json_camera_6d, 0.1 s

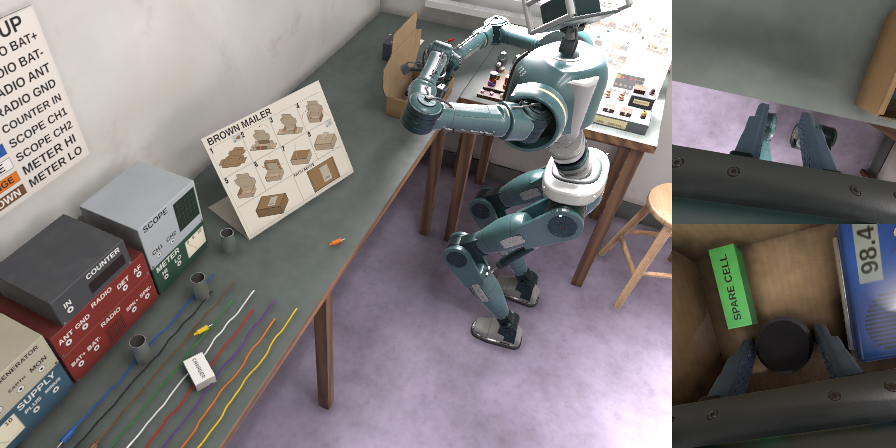R 313 -419 1978, -30 57 76, 44 -62 64, 64. L 265 -349 1722, -15 66 74, 46 -62 64, 33. Base. Camera 1083, 0 -72 -69
{"right": {"position": [0.313, -0.419, 1.978], "rotation": [-0.843, -0.534, 0.063, 0.443, -0.624, 0.644], "gripper": 0.064}, "left": {"position": [0.265, -0.349, 1.722], "rotation": [-0.875, -0.436, 0.208, 0.460, -0.617, 0.639], "gripper": 0.033}, "base": [0.000, 0.000, 0.000]}

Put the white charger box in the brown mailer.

{"right": {"position": [0.313, -0.427, 1.970], "rotation": [-0.843, -0.534, 0.062, 0.443, -0.623, 0.644], "gripper": 0.064}, "left": {"position": [0.265, -0.350, 1.722], "rotation": [-0.875, -0.437, 0.208, 0.460, -0.617, 0.639], "gripper": 0.033}, "base": [0.000, 0.000, 0.000]}
